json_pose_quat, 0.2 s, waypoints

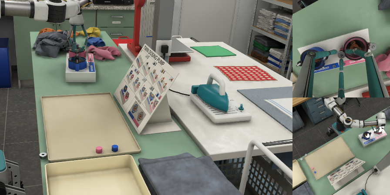R 596 86 128, 0 0 -100, 87 50 0, 33, tips 0 -23 199, 20 11 200, -20 12 200. Base. Camera 61 -1924 752, 41 82 -40, 91 -42 7
{"arm": {"position": [0.596, 0.086, 0.128], "rotation": [0.002, -0.500, -0.866, 0.000], "gripper": 0.033, "thumb": [0.000, -0.023, 0.199], "index": [0.020, 0.011, 0.200], "middle": [-0.020, 0.012, 0.200]}, "base": [0.000, 0.000, 0.000]}

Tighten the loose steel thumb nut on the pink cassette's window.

{"arm": {"rotation": [0.003, -0.493, -0.870, 0.000], "gripper": 0.026, "thumb": [0.000, -0.019, 0.199], "index": [0.015, 0.009, 0.199], "middle": [-0.017, 0.009, 0.200]}}
